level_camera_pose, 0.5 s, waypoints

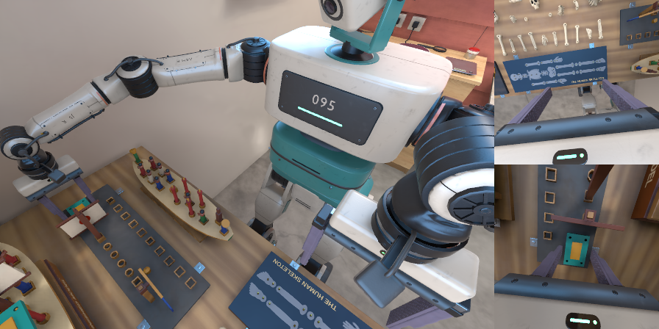R -497 612 393, 1 100 0, -63 1 -78, 71. L 163 377 112, 0 100 0, -78 0 63, 128. Base. Camera 644, 2 72 69, 100 -3 0
R376653348501600500437501422071 L541594278500600500422500563128 B500500500

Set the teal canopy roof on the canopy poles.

R376657349500600500436499423071
